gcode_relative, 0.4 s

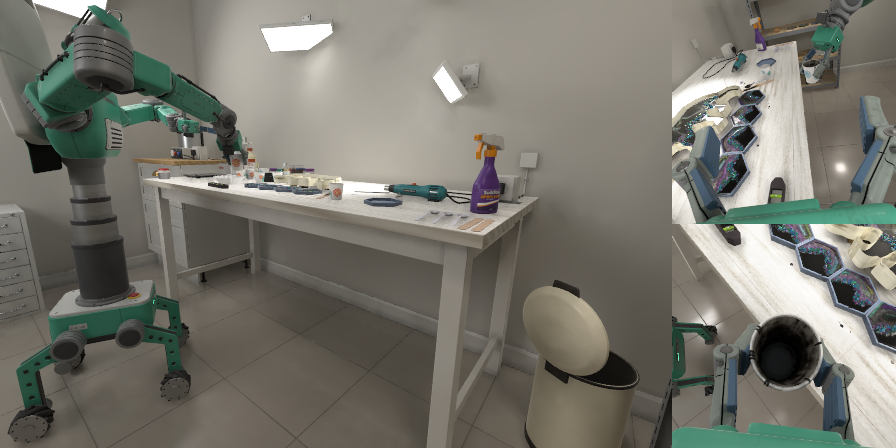R 507 -222 934, 30 71 -64, 92 -39 0, 42. L 412 94 1054, 48 -86 -19, -87 -49 2, 116. Base. Camera 336 -1442 974, 41 88 -23, 91 -42 1

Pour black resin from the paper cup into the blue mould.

T1 G91 G1 X-11.3 Y-95.6 Z7.8 A0.1 B-0.1 C-4.9 S41.6
T2 G91 G1 X-0.1 Y-0.7 Z0.1
